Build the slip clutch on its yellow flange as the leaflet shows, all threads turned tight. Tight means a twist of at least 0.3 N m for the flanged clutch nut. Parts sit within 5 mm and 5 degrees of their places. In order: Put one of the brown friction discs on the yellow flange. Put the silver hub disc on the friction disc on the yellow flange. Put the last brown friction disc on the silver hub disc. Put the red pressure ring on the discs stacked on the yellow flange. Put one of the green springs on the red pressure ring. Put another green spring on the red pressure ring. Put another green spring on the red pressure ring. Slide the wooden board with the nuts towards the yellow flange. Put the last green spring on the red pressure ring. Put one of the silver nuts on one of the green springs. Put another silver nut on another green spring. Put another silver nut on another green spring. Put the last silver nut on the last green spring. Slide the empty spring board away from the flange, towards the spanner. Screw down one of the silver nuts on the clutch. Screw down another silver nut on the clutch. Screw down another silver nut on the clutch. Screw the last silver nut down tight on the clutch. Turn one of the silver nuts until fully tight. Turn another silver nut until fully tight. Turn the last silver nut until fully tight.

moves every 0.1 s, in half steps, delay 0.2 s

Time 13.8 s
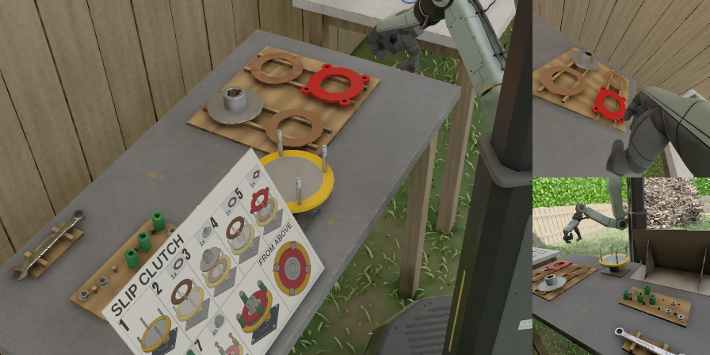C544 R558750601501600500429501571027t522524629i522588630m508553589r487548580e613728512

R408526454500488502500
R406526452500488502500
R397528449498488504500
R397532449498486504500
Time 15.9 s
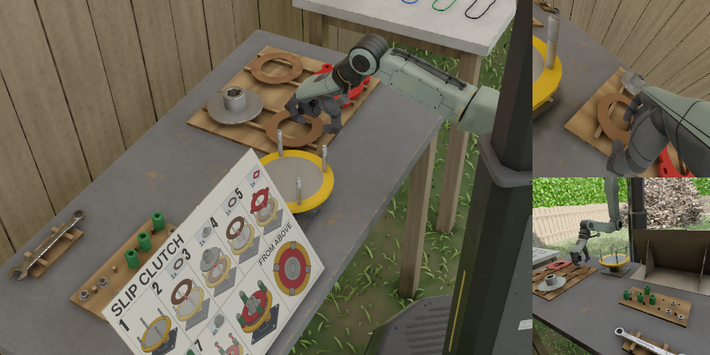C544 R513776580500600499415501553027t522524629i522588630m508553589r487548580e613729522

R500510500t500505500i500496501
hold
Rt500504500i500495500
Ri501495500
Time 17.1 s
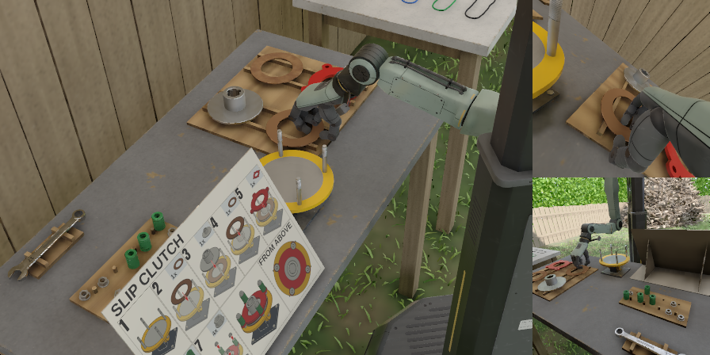C544 R513781579500600500415500553011t522534629i524575631m508553589r487548580e614729522

Rm500500496r500500496
Rt501504499i501496499
Rt500503499m500500496r500500496
Ri500495498m500500496r500501497
hold
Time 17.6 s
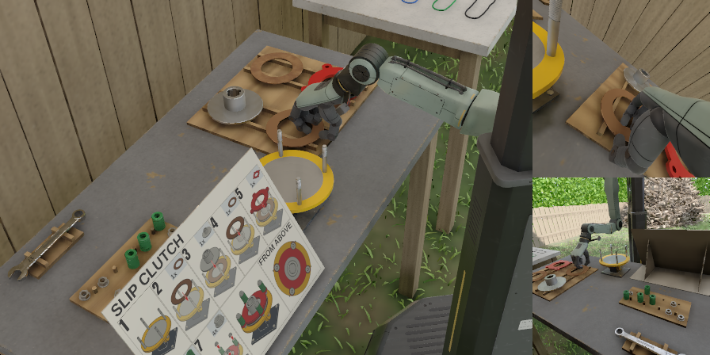C544 R513781579500600500415500553010t523534628i524574631m508553586r487549576e614729522

hold
R500480500
R500458496
R501440484
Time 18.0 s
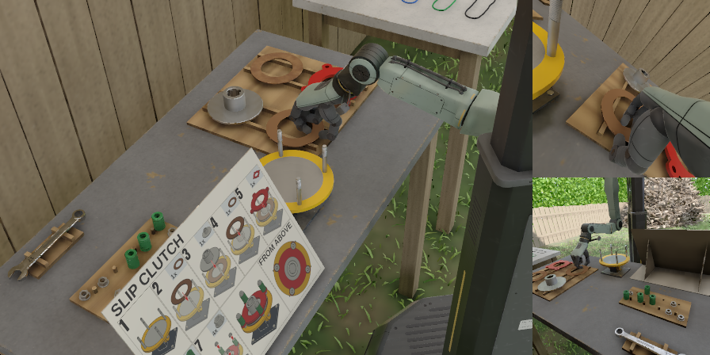C544 R513781579500600500415500553010t523535629i524574631m508553582r487549573e614729522

R503432468t499503498m500500499r500500499
R506420447i501494497m500500498r499501498
R506412433t499504498i501493497m500500497r499501497
R507408423500498500500
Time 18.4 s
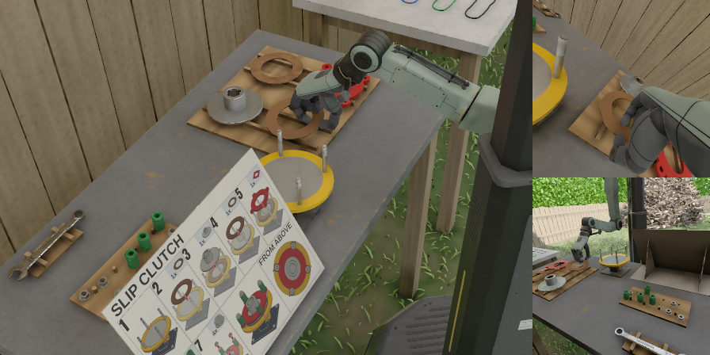C544 R513769576500600500415500553009t523535629i524574631m508553582r487550573e614729522

R507410419t500505498i501492496m500501497r500501497
R503418413
R498432408
R494454406m500500498r500501499
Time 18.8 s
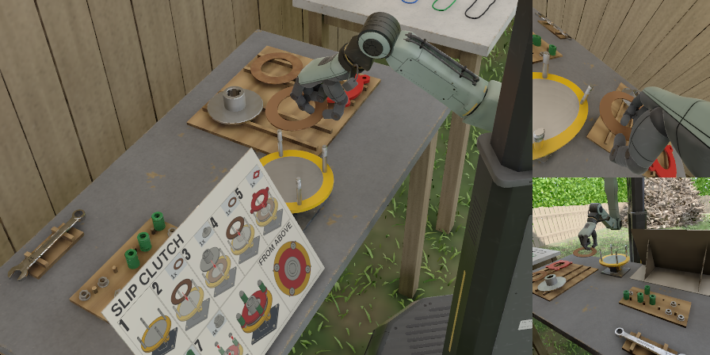C544 R515749560499600501415499553009t522535629i524575631m508553579r486551570e617729523

R490474407
R488488405
R486504403
R484516413
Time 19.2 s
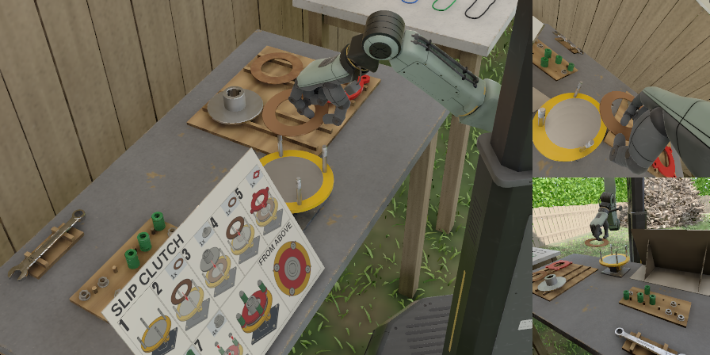C544 R513738539499600501415499553010t522535629i524574631m508554576r486552568e613729526

R488518433
R492514458
R496508482
hold
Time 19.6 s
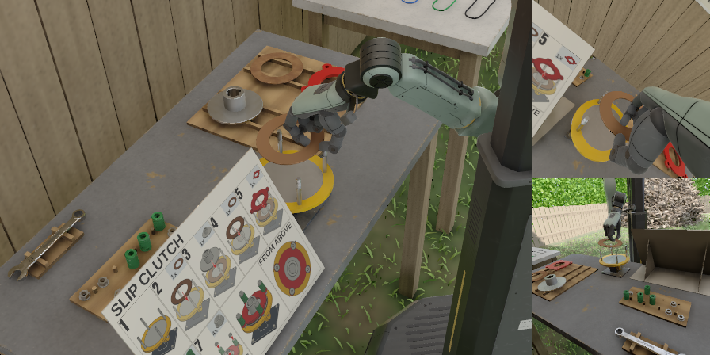C544 R510740521500600501415499553010t522535629i524574631m508554576r486552568e608729526

hold
R500498500500498500500
hold
R500502500496500502500
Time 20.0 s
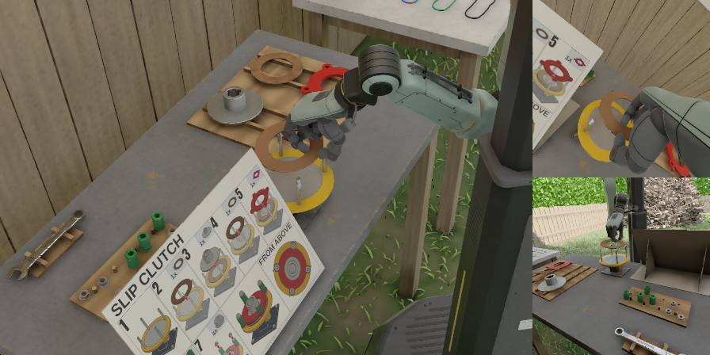C544 R510741519500600500415500553010t522535629i524574631m508554576r486552568e608729526

R498506502490500505500
R498510504487500509500
R500512504485500511500
R500520504487500509500
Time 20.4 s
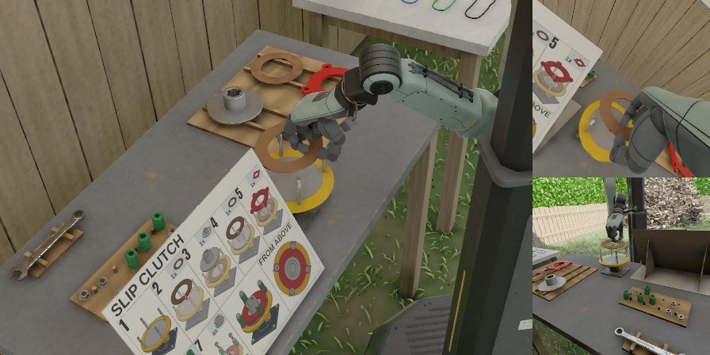C544 R509742519498600497415500552010t522535629i524574631m508554576r486552568e610729527

R500536502492500505500
R500550500
R500556500
R500554500
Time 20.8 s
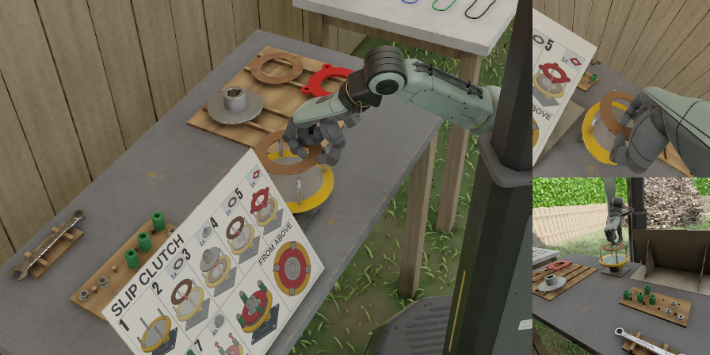C544 R509747519492599488414500552010t522535629i524574631m508554576r486552568e617729528

R502552500
R504548502
R502536504
R502522504
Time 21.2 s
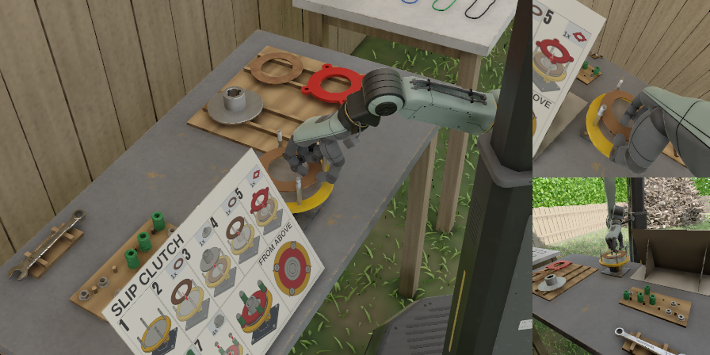C544 R509759518493599488414500552010t522535629i524574631m508554576r486552568e622728529

hold
hold
hold
Rt500503499i501495498
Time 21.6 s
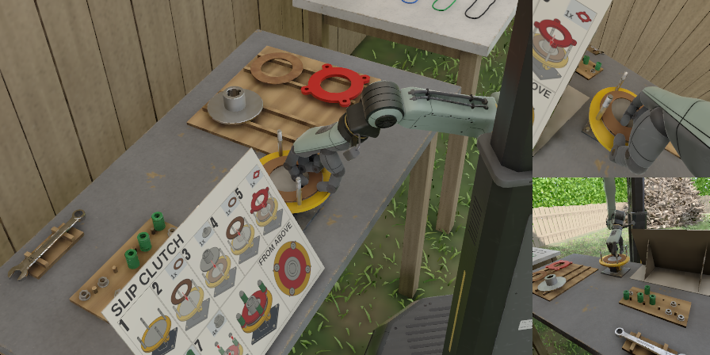C544 R509764518493599489415500552010t522535629i524574631m508554576r486552568e623728529

Rt500501500i500499500
Rt500499500i500501500
hold
Rt500498500i500502500
Rt500498500i500502500
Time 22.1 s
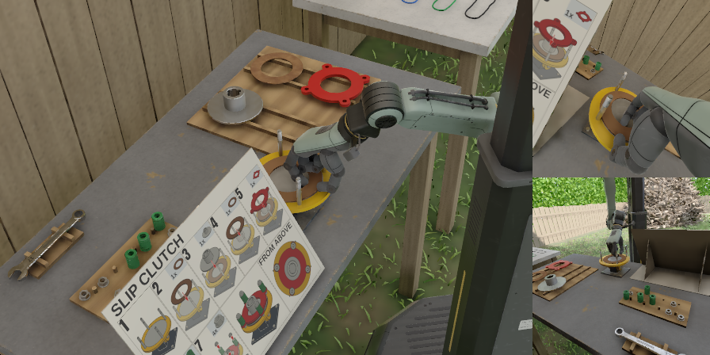C544 R509764518493599489415500552010t522535629i523575632m508554576r486552568e623728529

Rt500495501i499505500
Rt500493500i499508499m500499506r500500504
Ri499508499m500500507r500497508
Rt500498499m500500507r500495509
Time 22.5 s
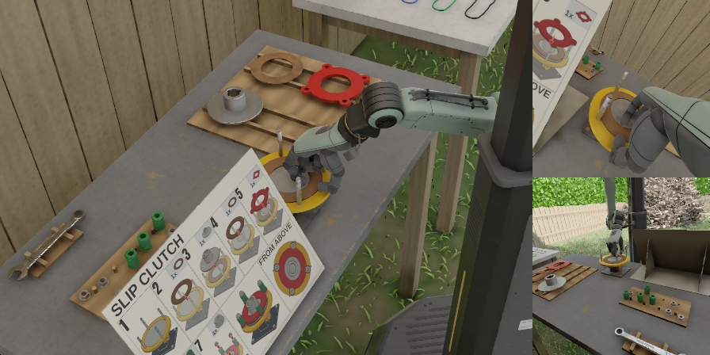C544 R509764519493599489415499552014t522532629i523577631m508554576r486552568e623728529

Rm500500507r500498510
R502502502m500499506r500500509
R502496502m500499505r500500508
R502480502r500500506
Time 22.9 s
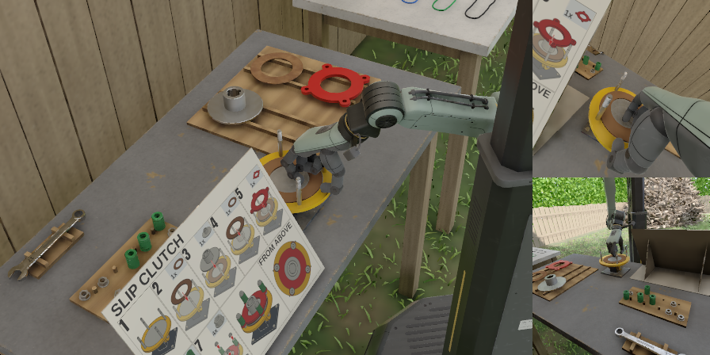C544 R509764519492599488415500552023t522527629i522585631m508553584r487548577e624728529

R500462502
R500442502r500500503
R502428502
R500418502r500500501
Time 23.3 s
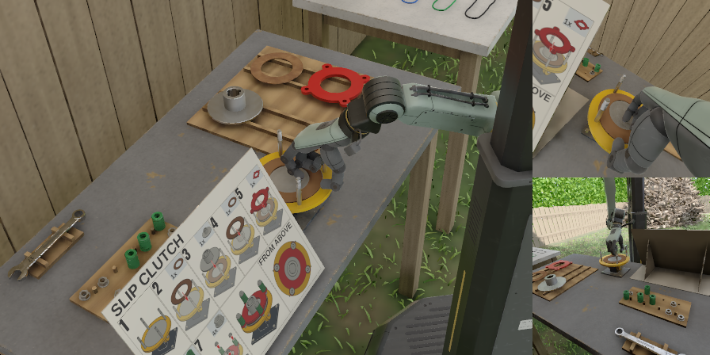C544 R509760519492599488415500552022t522528629i522585631m508552589r487548586e623728529

R500418502r500500495
R500438500r500500494
R500462500r500500494
R500482500r500500496
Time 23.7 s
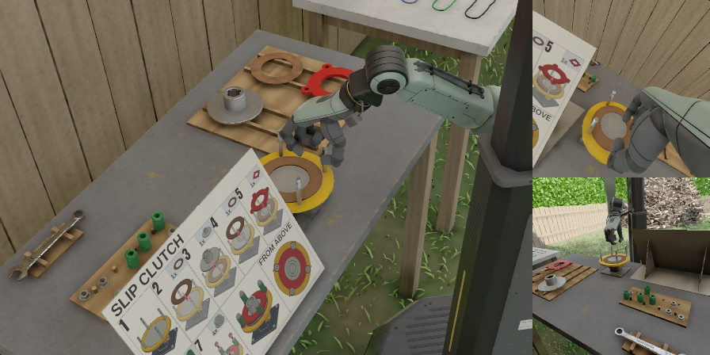C544 R509743519492599488415499552022t522528629i522585631m508552589r487548587e616729528

R500496500
hold
hold
Rt500500501i500500501m500500501
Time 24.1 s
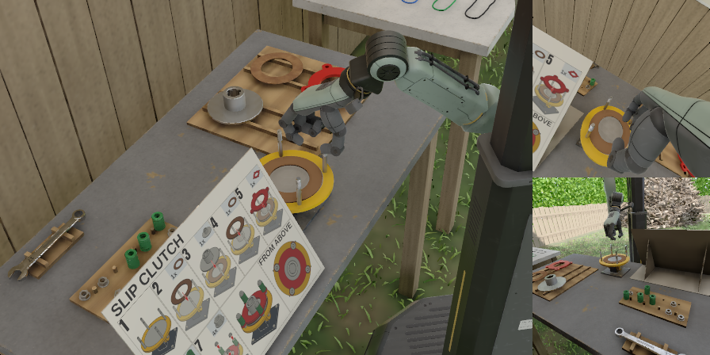C544 R509738519492599488415500552022t522528629i522585631m508552589r487548580e612729527

Rt500495508i500507510m499501510
Rt500483517i501521518m498512535
Rt501470519i505533517m499545555
Rt498466511i505530508m500562547
Rt498477503i507517501m502555525
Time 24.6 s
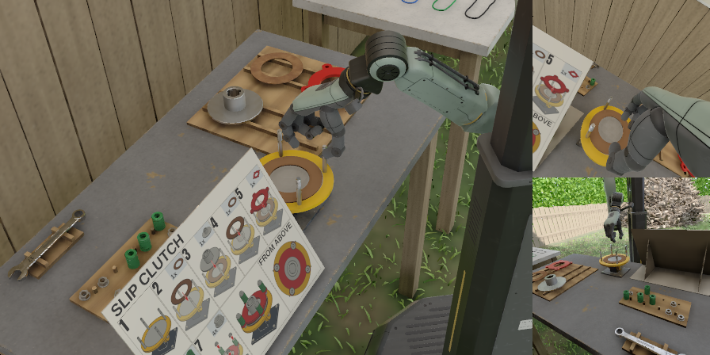C544 R509738519492599488415500552042t522517641i522600646m507556613r487548580e612729527

Rt497490499i505506499m502535505
Rt499496499m501517501
hold
R497500506502498500500t499503501i500497501m500494500
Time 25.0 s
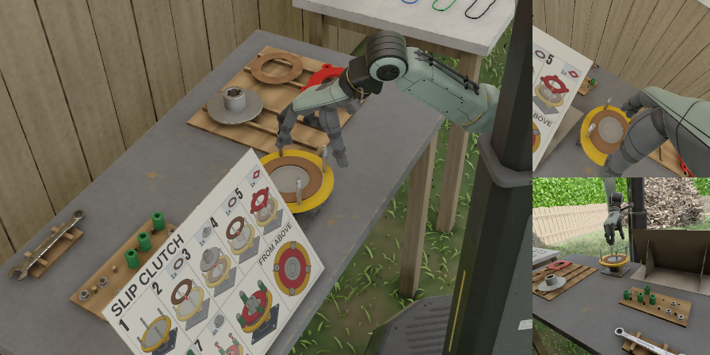C544 R509738519492599488415500552115t520489648i530624650m508620650r487548580e612729527

R488500523506492499500t499507501i500493501m500489500
R476502544512484501500t500510501i500490501m500489500
R463504565520476500500t500511500i500490500m500491500
R457506582524468500500t500510500i500491499m500491500
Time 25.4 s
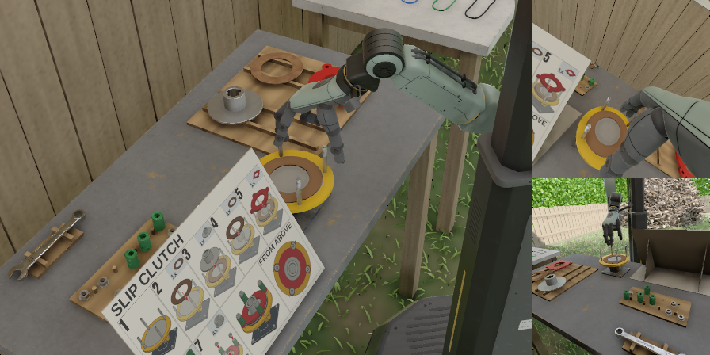C544 R507738523493599491412498548106t519493649i530619651m508616650r487548580e612729527

R450506597528464502500t500510500i500491500m500490500
R445508605530462503500t500510500i500491500m500489500
R443514609532460503500t500510500i500490500m500495500
R445518609532460503500t500503500i500497500m500495500
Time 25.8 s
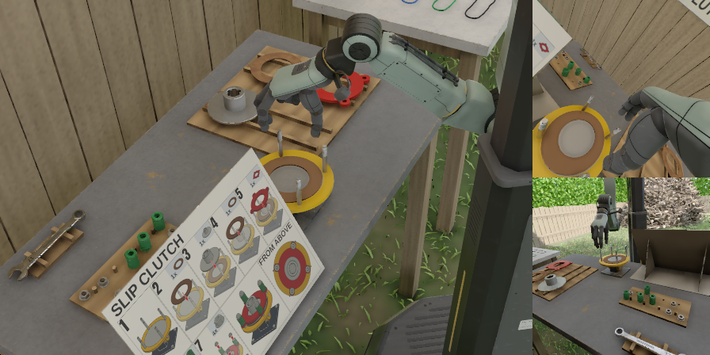C544 R497739543493599508403492524082t520505649i530607650m508605650r487548580e606729526

R447520607530462503500t500502500i500497500
R447522605530462503500i500500499
R447528605530462503500t500504499i500497499m500498499r500501498
R447534607530464503500t500500499i500499500m500500499r500501500
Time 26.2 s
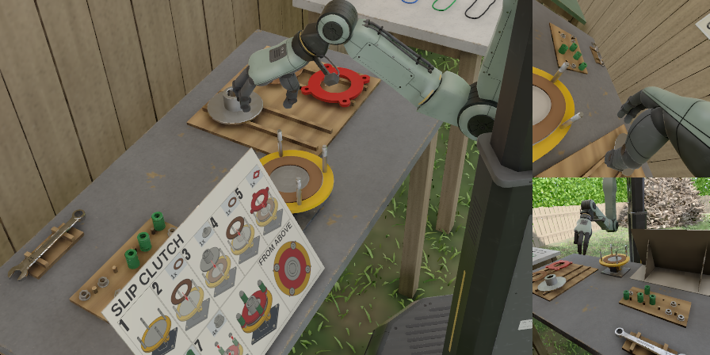C544 R485743568487595527401489491069t520512649i530601650m508599650r487548580e595729530

R449536605530464503500t500501500m500501500
R450538601528464502500m500501500r500500501
R454536592526468502500
R464534573522472502500
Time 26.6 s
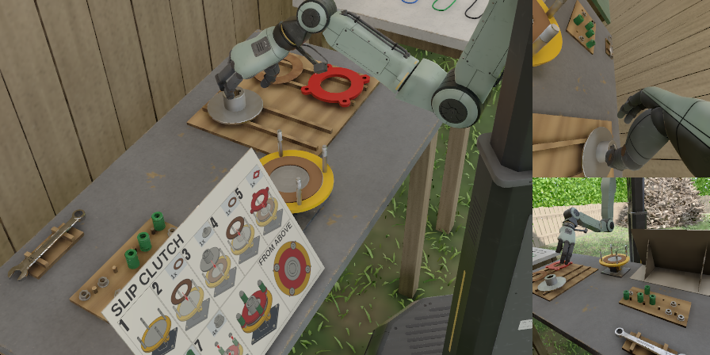C544 R473750592476587543408493461067t520513648i530599650m508599650r487549579e585726539

R480536542516480503500
R491532517510488501500
R498516504
hold
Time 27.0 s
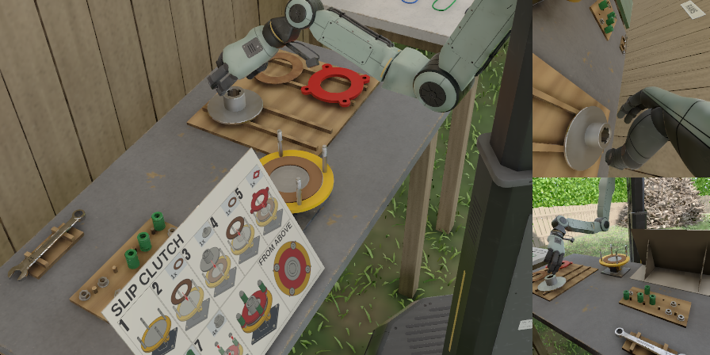C544 R467758606467580549417499445066t520514649i530599650m508599650r487549579e577723548

hold
hold
R496510504500498500500
R493520509
R493524509
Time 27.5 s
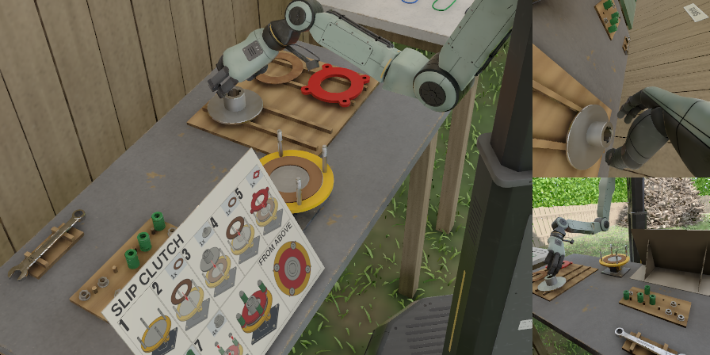C544 R466759607466580550417500444066t520514649i530599650m508599650r487549579e577722548

R495528506
R498532502
R500534500
R500530500
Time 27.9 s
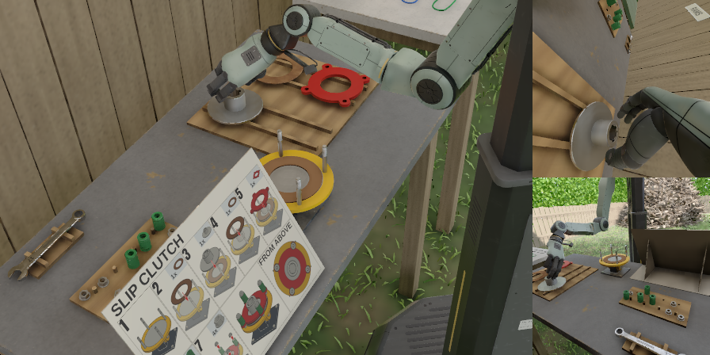C544 R465764608466580550418500443066t520514649i530599650m508599650r487549579e576722549

R500520500t500502500i500499500m500499500
R500510500t500505500i500495500m500495500
hold
Rt500504500i500495500m500495500
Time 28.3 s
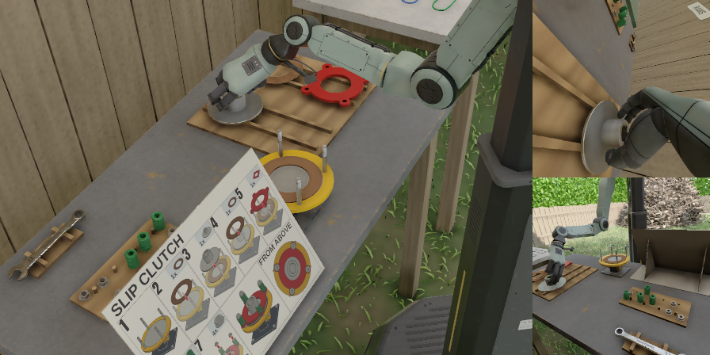C544 R465771608466580550418500443066t520514649i530599650m508599650r487549579e576722549

Rt500504500i500495500m500495500
Rt500504500i500495500m500495500
Ri500495500m500496500
Rt500504500i500494500m500496500
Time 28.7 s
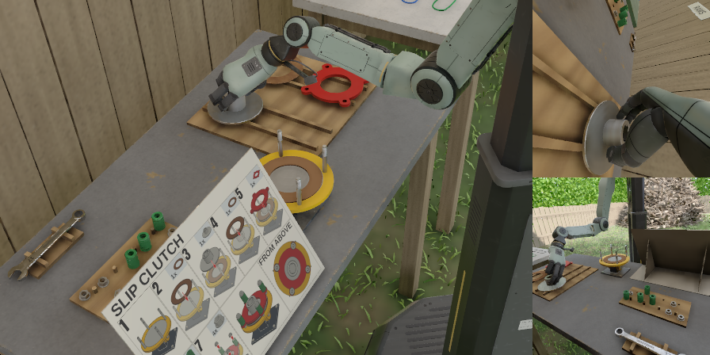C544 R465771608466580550418500443055t520519649i530593650m508593650r487549579e576722549

Rt499500500i500499500m501500500
Rt501517497i499492498m500493498r500500499
Rt503534491i499484496m499485495r500500496
Rt505546484i498477494m499479493
Rr500500496
Rt505546484i498475494m499478493r500500497
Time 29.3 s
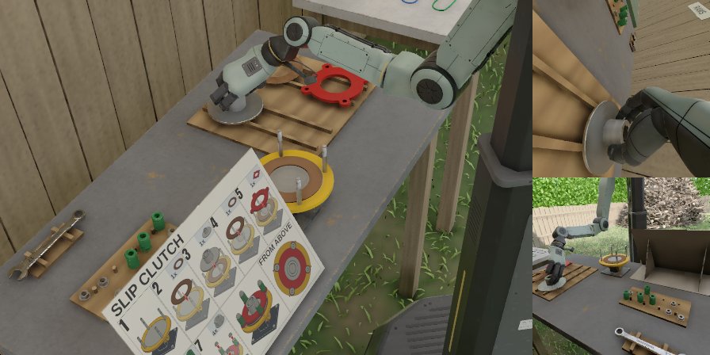C544 R465771608466580550418500443046t520523649i530588650m508588649r487549578e576722549

Rt504545484r500500497
Ri497475493r500500497
Rm500478492r500501497
R500496498
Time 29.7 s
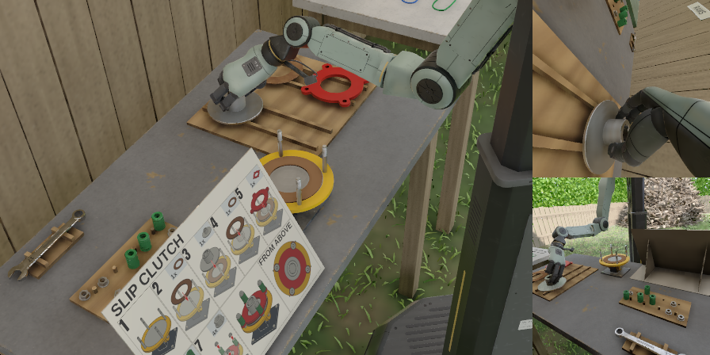C544 R465771608466580550418500443045t520524649i531588650m507587649r487549574e576722549

R502478498t505545484r500501497
R503458494500498502500
R507436483500494502500
R517424466500488500500t502546483r500501498
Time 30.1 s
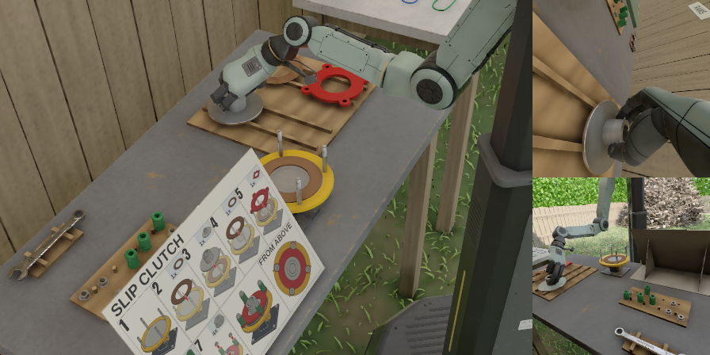C544 R465771608466580549418500443045t521524649i531588650m508587650r487550570e576722549

R527420443500480500500
R534420427500474500500
R537420419500470498500
R537420415500468498500
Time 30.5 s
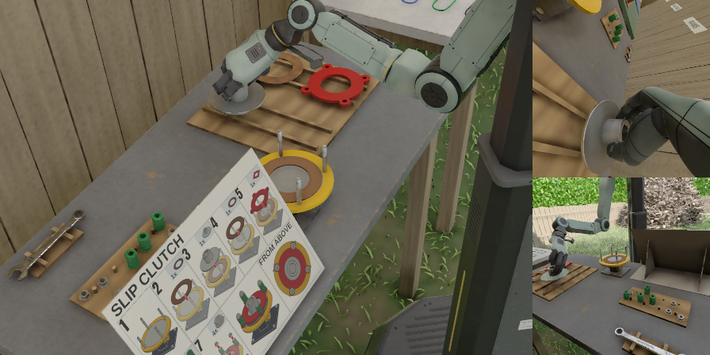C544 R468757601461580546424500435045t522524649i531588650m508587649r487551568e579723547

R539426412498468498500
R542434408498466498500t501546483r500501500
R544444404498464498500
R544454400498462498500
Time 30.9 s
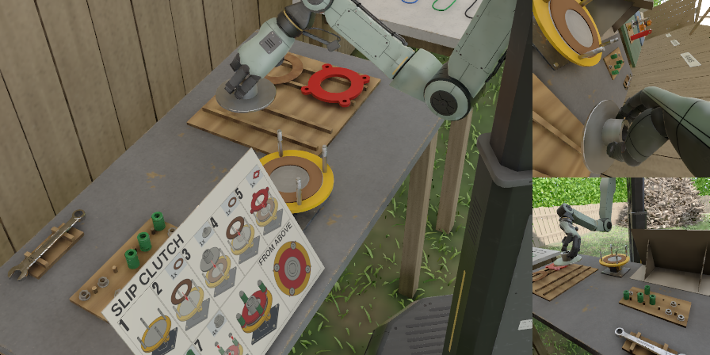C544 R476741582453581535441501419045t522524649i531588650m508587649r487551567e583725543

R545464396498460496500
R545472396498460496500
R547484394498460498500
R547490396498460498500
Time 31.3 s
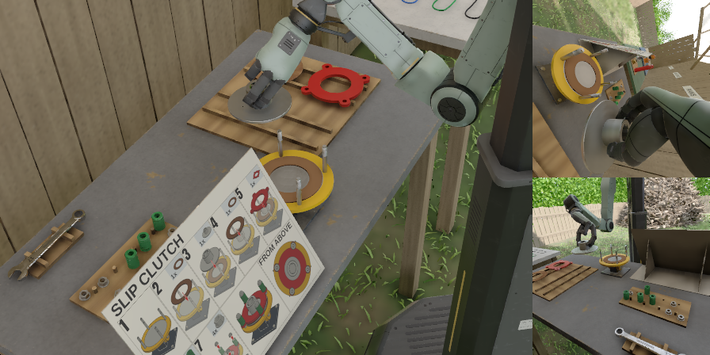C544 R484732559446582521466501406045t522524649i531588650m508587649r487552567e585726539

R544494404498462498500t500545483
R539500414498466498500
R529502435498476498500
R518498456498484498500
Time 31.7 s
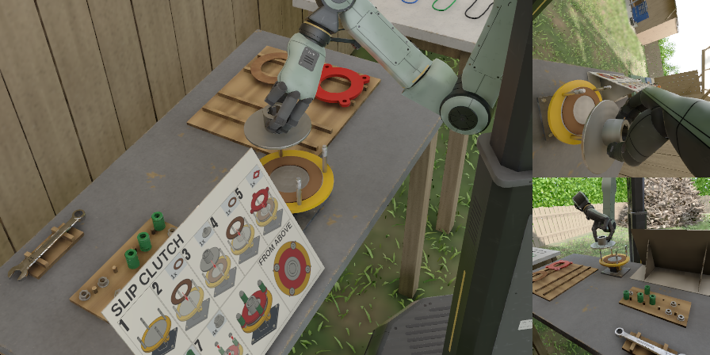C544 R494731536444582504494501400045t522524649i531588650m508587649r487552567e589727535

R510496477498490498500
hold
hold
hold
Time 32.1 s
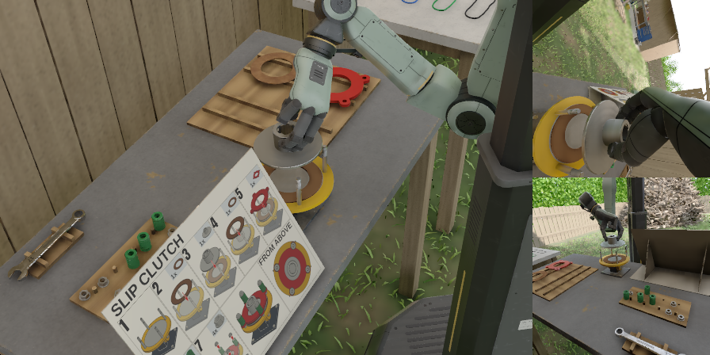C544 R498732525445583496508500400045t521524649i531588650m508587650r487552567e590728532

R504492500
hold
R504500500500500504500
R506510501501500508500
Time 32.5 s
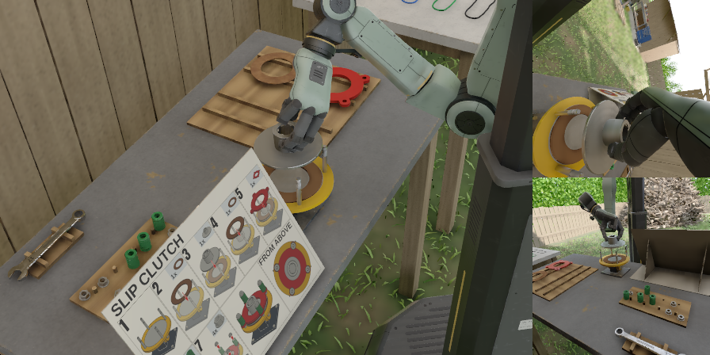C544 R498732525445583496508500400045t521524649i531588650m508587650r487552567e590728533

R508524501499500508500
R506536499499500506500
R504542500
R502546502
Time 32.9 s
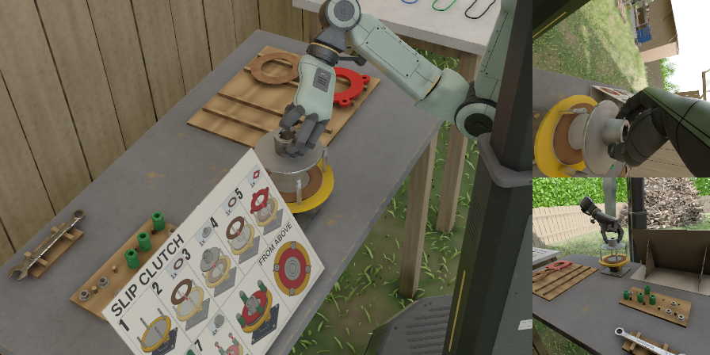C544 R498737525441581495508500400045t520524649i531588650m508587650r487552567e595729531

R502548502
R504544500
R504534500
R504524500
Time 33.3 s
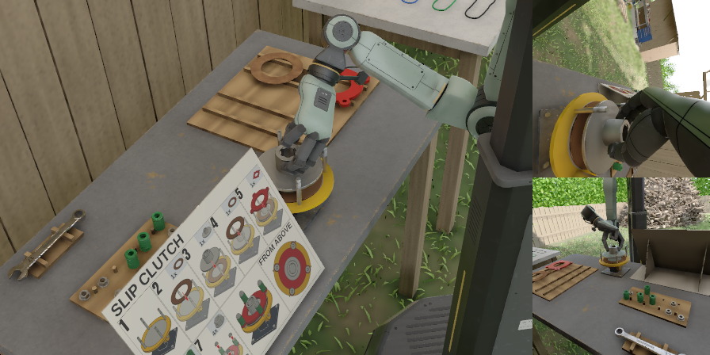C544 R498749526441580495508500400045t520524649i531588650m508587650r487552567e600729529

R504512500
hold
hold
R500500500t500524495i499487498m500489497
